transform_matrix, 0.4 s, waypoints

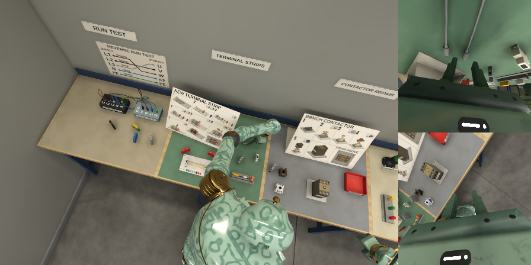R 490 -293 314, 36 13 -93, 3 -99 -13, 34. L 459 409 45, -48 19 -86, -37 -93 0, 34. Base. Camera -150 114 1415, 25 33 -91, 85 -53 4
right matrix: 0.934 0.032 0.356 0.490 -0.016 -0.991 0.131 -0.293 0.357 -0.128 -0.925 0.314; gripper: 0.034
left matrix: 0.799 -0.368 -0.477 0.459 -0.315 -0.930 0.189 0.409 -0.513 -0.001 -0.859 0.045; gripper: 0.034
base: 0.000 0.000 0.000

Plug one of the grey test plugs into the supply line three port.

right matrix: 0.934 0.041 0.355 0.489 -0.007 -0.991 0.133 -0.293 0.357 -0.127 -0.925 0.313
left matrix: 0.801 -0.369 -0.472 0.460 -0.315 -0.929 0.192 0.409 -0.510 -0.005 -0.860 0.042
base: 0.000 0.000 0.001
